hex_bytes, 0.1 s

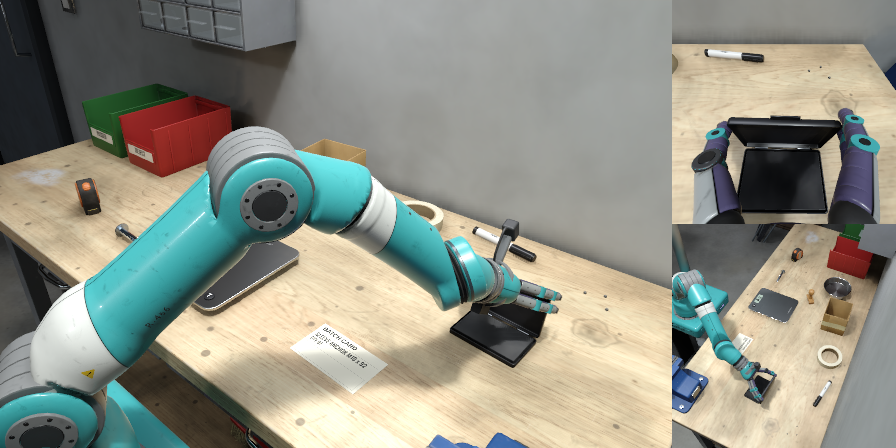R 271 486 638, 59 54 60, 74 -8 -66, 106, tips 0 -61 122, 10 60 124, -10 62 123. Camera 560, 0 51 86, 100 -1 0

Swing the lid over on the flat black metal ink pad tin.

8037FE7FD80080080005D800800800800800800800800800
